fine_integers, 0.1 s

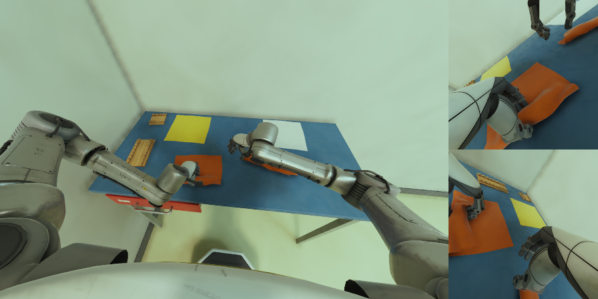R 588 -6 215, 1 0 -100, 67 74 1, 40, tips 14 23 134, 25 79 135, 7 79 136, -11 79 131. L 467 186 152, 0 0 -100, -100 -1 0, 35, tips 14 -26 134, 25 -77 136, 6 -76 135, -11 -72 132. Base. Head 6 50. Camera 132 9 795, 64 7 -77, 11 -99 0
58763,-629,21476,11202,29272,71,3978,1397,2273,13433,2488,7867,13548,680,7874,13564,-1114,7908,13112,46689,18647,15181,22311,-22066,52,3473,1446,-2557,13411,2456,-7676,13566,638,-7625,13521,-1145,-7194,13175,0,0,0,1055,8737

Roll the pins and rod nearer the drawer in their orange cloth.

58752,-629,21479,11200,29272,74,4004,1438,2328,13438,2484,7813,13546,676,7820,13560,-1110,7915,13108,45684,18680,15096,22298,-22052,7,3202,1459,-2724,13386,2446,-7509,13535,640,-7599,13470,-1143,-7057,13155,1,1,1,1072,8739
